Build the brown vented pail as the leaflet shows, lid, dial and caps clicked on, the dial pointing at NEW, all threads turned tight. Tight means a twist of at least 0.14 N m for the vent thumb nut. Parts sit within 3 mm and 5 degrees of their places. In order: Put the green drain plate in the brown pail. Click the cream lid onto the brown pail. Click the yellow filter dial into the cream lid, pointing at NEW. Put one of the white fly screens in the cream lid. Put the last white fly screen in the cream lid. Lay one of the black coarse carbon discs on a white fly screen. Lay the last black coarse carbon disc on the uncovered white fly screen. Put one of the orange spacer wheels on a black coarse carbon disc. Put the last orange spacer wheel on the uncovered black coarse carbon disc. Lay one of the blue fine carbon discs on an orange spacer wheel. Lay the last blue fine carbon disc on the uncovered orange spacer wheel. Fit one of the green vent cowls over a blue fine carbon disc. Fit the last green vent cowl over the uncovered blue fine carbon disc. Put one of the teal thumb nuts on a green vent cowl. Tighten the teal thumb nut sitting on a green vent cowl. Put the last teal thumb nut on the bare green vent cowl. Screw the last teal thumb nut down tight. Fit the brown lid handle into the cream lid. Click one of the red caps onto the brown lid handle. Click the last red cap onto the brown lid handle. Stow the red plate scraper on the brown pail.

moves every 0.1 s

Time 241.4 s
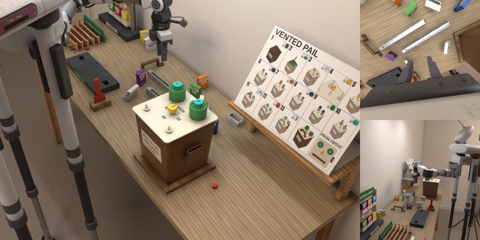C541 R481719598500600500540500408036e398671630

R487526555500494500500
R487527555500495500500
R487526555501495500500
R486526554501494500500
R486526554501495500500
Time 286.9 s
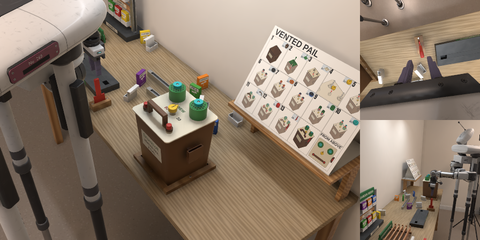C541 R415735591500600499439501579037e337672546

R500509501
R500505500
hold
R500501500
hold
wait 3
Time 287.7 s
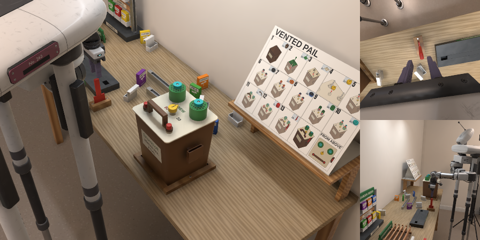C541 R415737591500600500439500580037e337673547

R500506498
R499513497
R499518498
R500519499
R500517500
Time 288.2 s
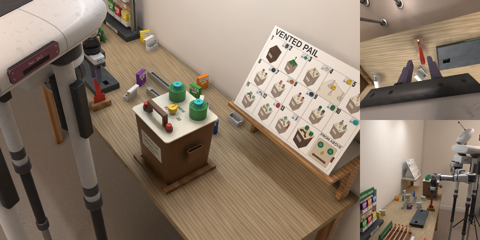C541 R414744590500600500439500580037e337676546

R500512500
R500506500
hold
hold
hold
R500500500501500500463
